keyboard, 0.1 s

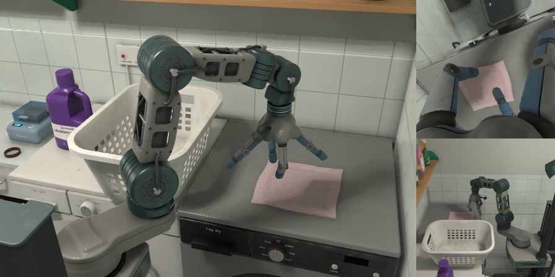R 160 652 953, 1 100 2, -10 -1 100, 49, tips 0 -33 158, 124 0 138, 0 35 158, -124 0 138. Camera 811, -2 51 86, 100 3 0

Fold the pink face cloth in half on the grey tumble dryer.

> d6 f11 e4 x13 thumb 0 1 0 index -1 0 0 middle 0 -3 0 ring 1 0 0
